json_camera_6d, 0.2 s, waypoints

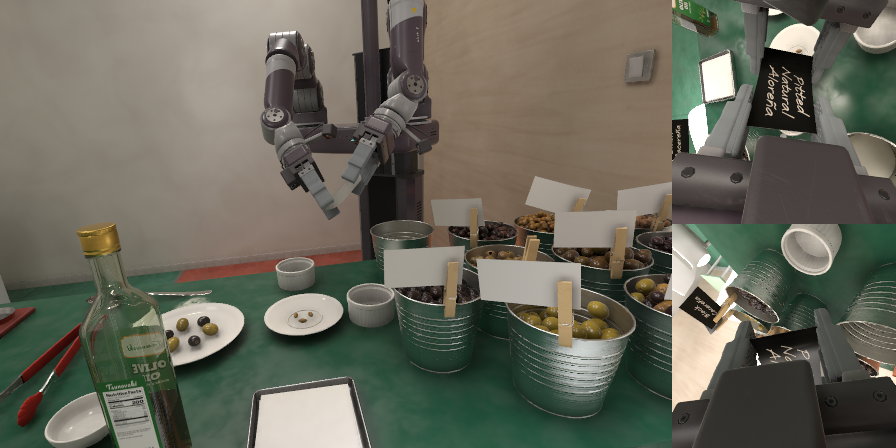R -15 -35 714, 51 79 -35, 18 29 94, 55. L 34 -83 718, -50 85 -15, 20 28 94, 56. Camera 376, -7 -95 -29
{"right": {"position": [-0.015, -0.035, 0.714], "rotation": [-0.842, 0.539, -0.004, 0.183, 0.293, 0.938], "gripper": 0.055}, "left": {"position": [0.034, -0.083, 0.718], "rotation": [-0.843, -0.440, 0.311, 0.202, 0.277, 0.939], "gripper": 0.056}}

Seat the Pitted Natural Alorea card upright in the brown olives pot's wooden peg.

{"right": {"position": [-0.015, -0.035, 0.714], "rotation": [-0.842, 0.539, -0.006, 0.182, 0.295, 0.938], "gripper": 0.072}, "left": {"position": [0.034, -0.083, 0.718], "rotation": [-0.842, -0.440, 0.311, 0.201, 0.280, 0.939], "gripper": 0.054}}
